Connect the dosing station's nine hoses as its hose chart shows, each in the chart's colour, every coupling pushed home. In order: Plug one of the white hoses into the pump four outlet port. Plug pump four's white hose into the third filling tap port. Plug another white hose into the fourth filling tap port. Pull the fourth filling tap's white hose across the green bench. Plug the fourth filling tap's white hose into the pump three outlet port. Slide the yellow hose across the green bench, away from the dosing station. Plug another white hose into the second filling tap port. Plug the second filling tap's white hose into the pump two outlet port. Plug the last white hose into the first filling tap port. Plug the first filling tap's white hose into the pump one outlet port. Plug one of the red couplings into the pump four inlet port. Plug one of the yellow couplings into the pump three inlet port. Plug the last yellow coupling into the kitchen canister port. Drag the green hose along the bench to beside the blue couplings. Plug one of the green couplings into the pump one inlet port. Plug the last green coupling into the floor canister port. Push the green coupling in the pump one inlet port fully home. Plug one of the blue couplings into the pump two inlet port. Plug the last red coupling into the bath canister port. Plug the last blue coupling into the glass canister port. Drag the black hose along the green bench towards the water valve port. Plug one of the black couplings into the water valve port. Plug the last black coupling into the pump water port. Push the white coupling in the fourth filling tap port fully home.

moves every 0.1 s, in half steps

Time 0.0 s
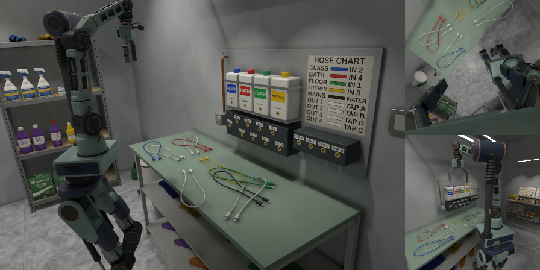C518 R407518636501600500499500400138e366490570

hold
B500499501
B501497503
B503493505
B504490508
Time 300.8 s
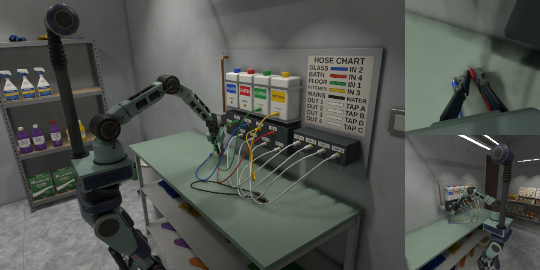C518 R521666662517587547593500464016e458546591

R500502500
R500512500
R500524500
R500526500500500500500
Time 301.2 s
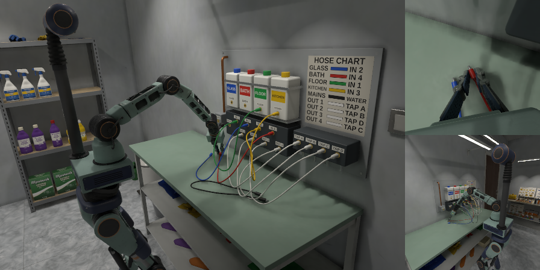C518 R521667662518586547594500465017e458546590

R500522500500500500492
R500518500498502500491
R500518498498502500492
R500516498498500500492
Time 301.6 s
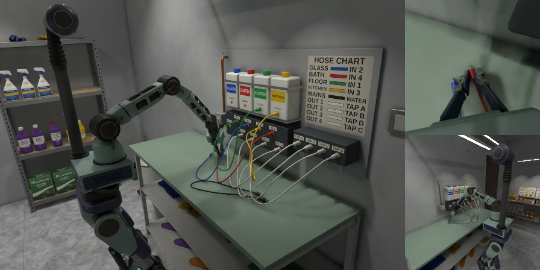C518 R521667663519586548593500464015e459547590

R500516498498500502492
R500516498498500502492
hold
hold
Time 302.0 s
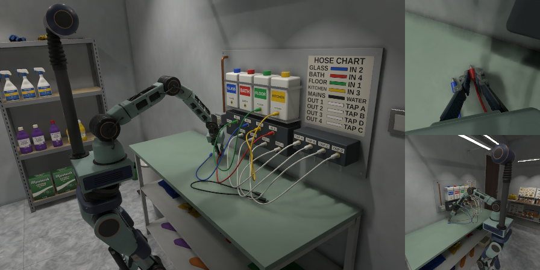C518 R522667662518586548594500465015e459547590

hold
hold
R500516498498502500510
R500516498498502500505
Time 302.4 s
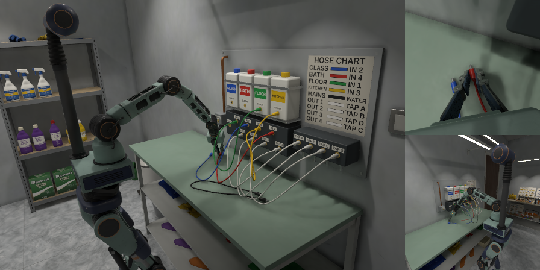C518 R522667662518586548593500464015e459547590

hold
hold
R498506500
R496496498
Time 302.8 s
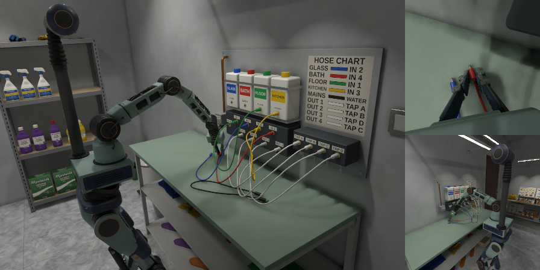C518 R522668662518586547593500464019e459547590

R496490496
R498490494
hold
R500500498
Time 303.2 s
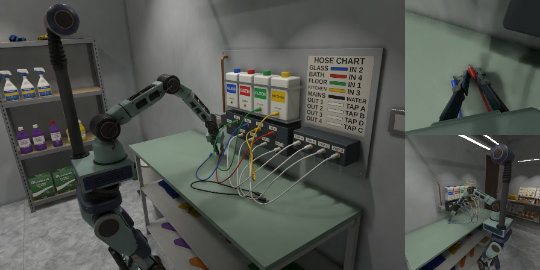C518 R521666661518586547593500464020e458545589

hold
R500500500500498500495
hold
R500500500
hold
R500506500
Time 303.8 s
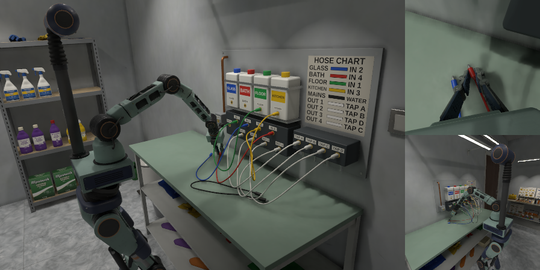C518 R521666661518586547594500465016e459545589

R500518500
R500522500
R500522500
R500520500498502502497
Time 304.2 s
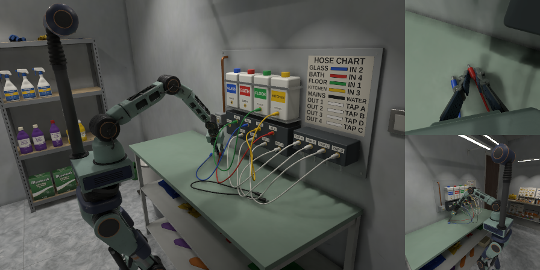C518 R521667661518586548594500465017e459546589

hold
hold
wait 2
R500520498498500500509
hold
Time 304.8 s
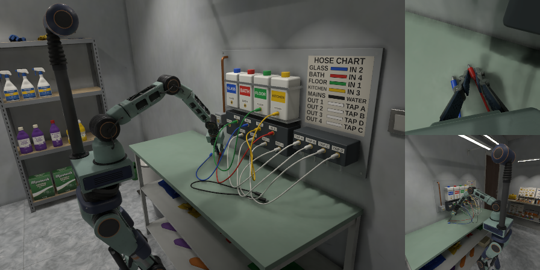C518 R521667661518586547593500464018e459546589

hold
hold
R498506500498494502500
R498494498500482502500e504502496
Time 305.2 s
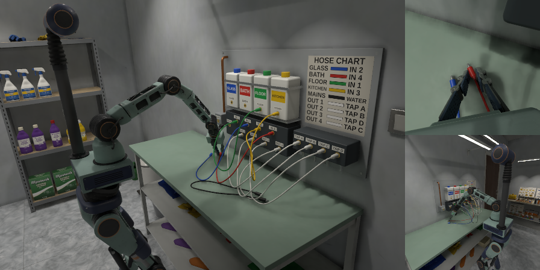C518 R521668661517586547594500466024e459546589

R500488496500472500500
R504490494500470498500
R502498496500478500500
hold
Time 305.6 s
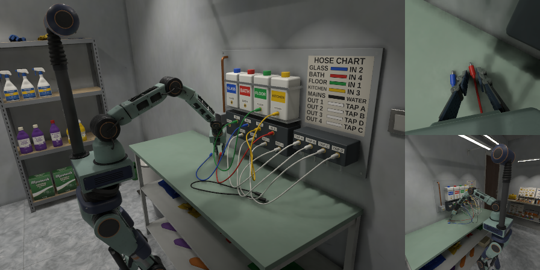C518 R521666660508587549599500484025e462548587

R500500500500498500500
hold
R498500500500500500489
hold
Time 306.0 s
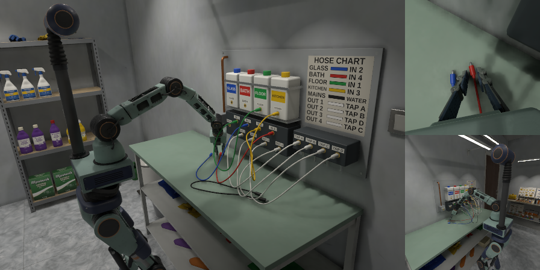C518 R521666660507587549599500485024e462548586

R500500500
hold
R500506500
R500518500
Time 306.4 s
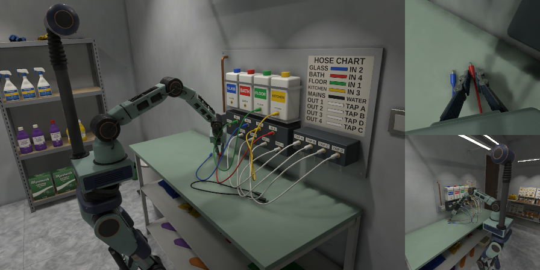C518 R521666660507587549599500485015e462548586

R500522500
hold
hold
hold
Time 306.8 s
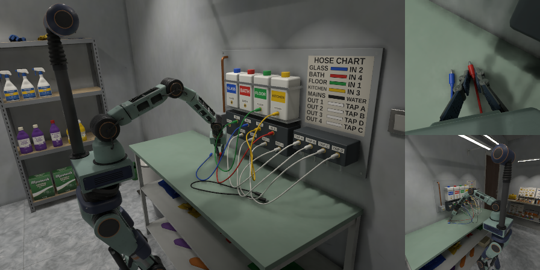C518 R521668660508586550599499485016e463549586

hold
hold
hold
hold
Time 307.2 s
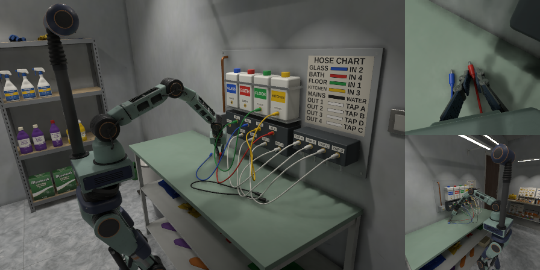C518 R521668660508586550599499485016e463549586

hold
R498512502500498502504
hold
hold
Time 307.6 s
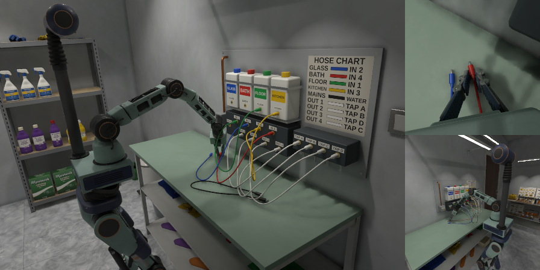C518 R521668660507586550599500486019e463550586

hold
R498506502
R498498504
R500494506
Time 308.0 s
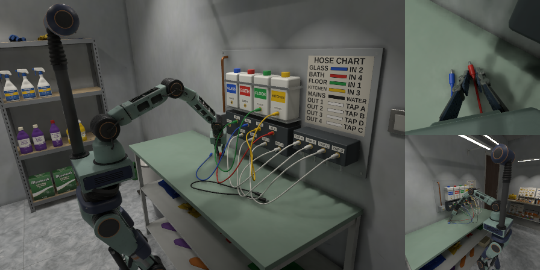C518 R521668660507587550599500486019e463549586

R500494508
R500496506
hold
hold
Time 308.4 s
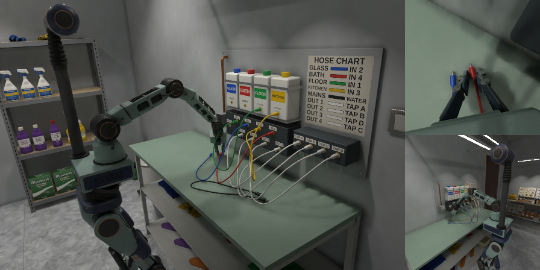C518 R521667661507587550599500486020e462550587

R500500500500500500495
hold
hold
hold
R500502500
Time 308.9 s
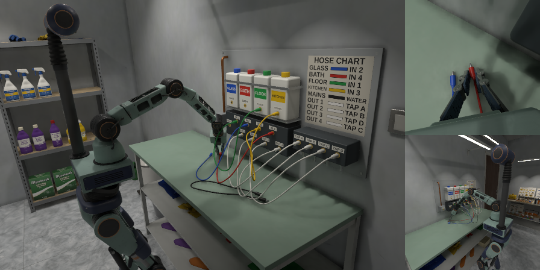C518 R521667661507587550599500486016e462550587

R500510500
R500518500
R500518500
hold
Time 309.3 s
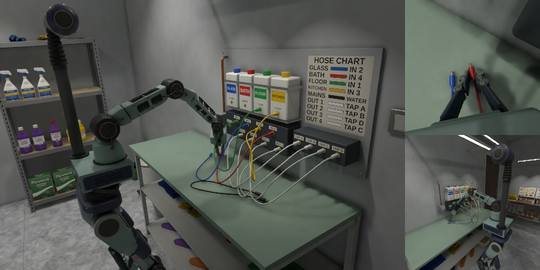C518 R521668661507586550599500486016e463550587

hold
hold
hold
R500512500500500500492
